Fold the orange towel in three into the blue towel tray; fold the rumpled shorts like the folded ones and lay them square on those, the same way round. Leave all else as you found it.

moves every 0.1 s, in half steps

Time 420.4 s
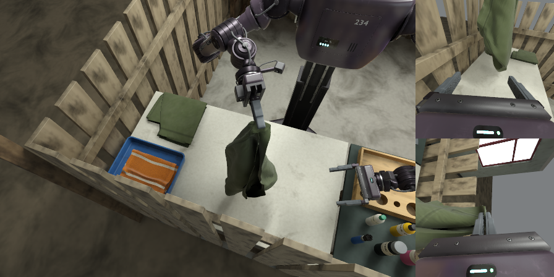C563 R523646326515524404504403476004e485681438 L592730310406534502502500600110e698695371

hold
hold
hold
hold
hold
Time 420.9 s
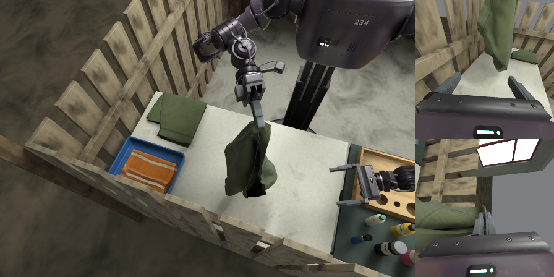C563 R523646326515524404504403476004e485681438 L592730310406534502502500600110e698695371

hold
hold
hold
hold
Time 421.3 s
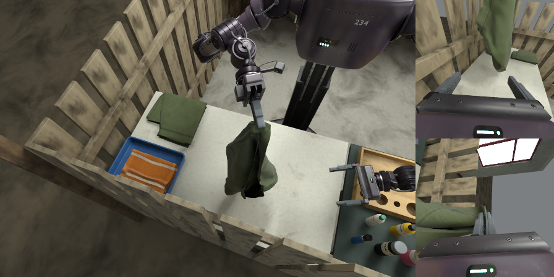C563 R523646326515524404504403476004e485681438 L592730310406534502502500600110e698695371

hold
hold
hold
hold
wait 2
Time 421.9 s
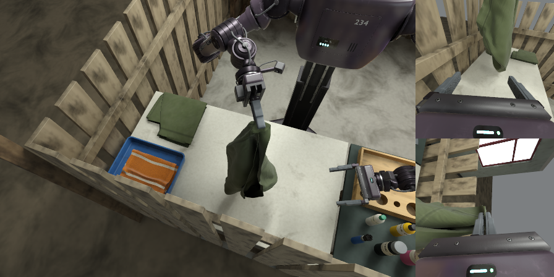C563 R523646326515524404504403476004e485681438 L592730310406534502502500600110e698695371

hold
hold
hold
hold
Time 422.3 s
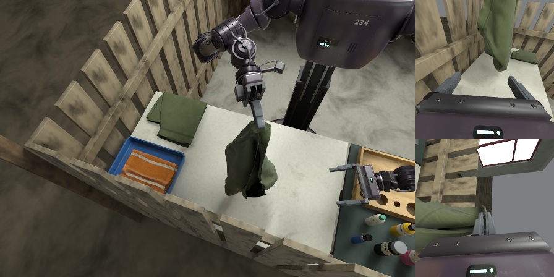C563 R523646326515524404504403476004e485681438 L592730310406534502502500600110e698695371

hold
hold
hold
hold
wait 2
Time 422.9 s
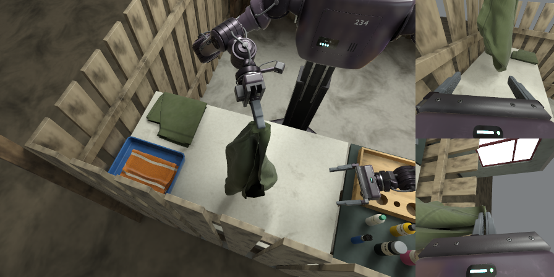C563 R523646326515524404504403476004e485681438 L592730310406534502502500600110e698695371

hold
hold
hold
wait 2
R502498506500496500500 L498496504500502500500
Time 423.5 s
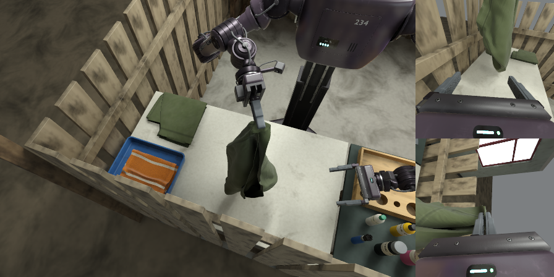C563 R523646326516524404504403476004e485681438 L592730310406534502502500600110e698695371

R503498508498492501500 L497490505499502498496
R503498508497490500500 L497488505500502497500
R502498509499490498500 L497486505500504497493
R505498509498488501500 L495484507500504497500
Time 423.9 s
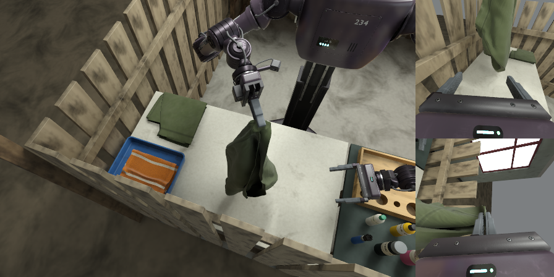C563 R524646327523523406506403477004e485682439 L591727310407536504504500600103e698694370

R505498509498486501500 L495484507499504496497
R505500509497486500500 L494484505499504496500
R503498510497486500500 L492482506499504496497
R506500511500484500500 L492482509499504496500
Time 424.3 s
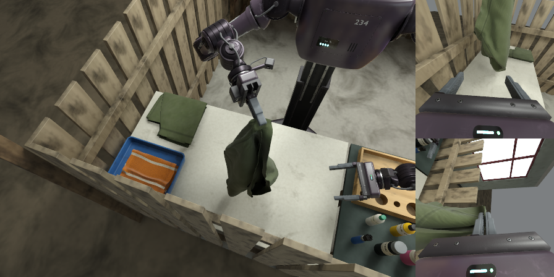C563 R525646328533522408508403479004e485683441 L589723311408539506507500600096e697693368

R506498511500482500500 L493480508499504496496
R505498509497482500500 L495480507500504497500
R504500512497482500500 L492478506500504497496
R506500513497482500500 L491478507499504496500
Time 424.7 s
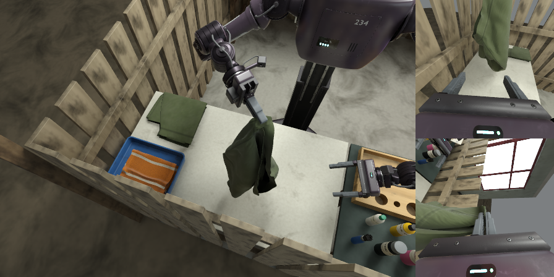C563 R525646330546522414510402481004e485683442 L588719312410542509510500599088e697691365

R504498512498482501500 L492478509499506496496
R506498511500482500500e500498490 L493478508499506496500
R506498511499480498500 L493478508499504496496
R506500511497480500500 L492478509499504496500
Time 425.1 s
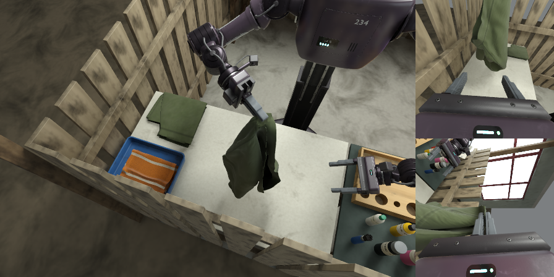C563 R526646332558521421512402483004e485682441 L586714314412545512514500599080e695690362

R506500513497480500500 L492478509498506494496
R506498513499482498500 L491478507499506493500
R506498511499482498500 L492478506499506496496
R506500511500480500500 L493478508499504496500
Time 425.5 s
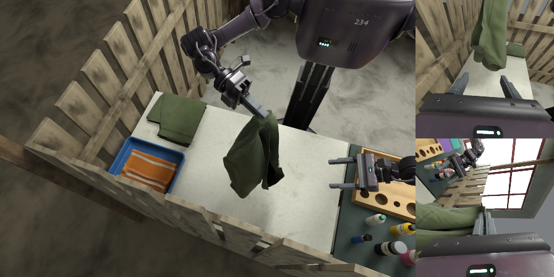C563 R527646334569520430514402486004e485681439 L584709315414549516518500598072e693688358

R507500512498480501500 L493478508499504496497
R507498512497482500500 L493478508499506496500
R506500511499482498500e491482495 L492478506499506496496e491484479
R506500511499482498500e488476497 L492480506499504496500e495480478
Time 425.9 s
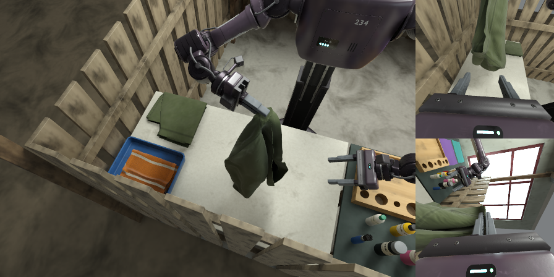C563 R528646336578519441515402489004e483678437 L582705316417552518522500598065e691685354

R504498512499484498500e488476497 L493480508499504496497e496480482
R504498512498484501500e491476495 L495480509499504496500e495480484
R506498511498484501500e491476492 L493482508499504496497e495480484
R505500509499486498500e492478493 L494484505499504498500e495482484
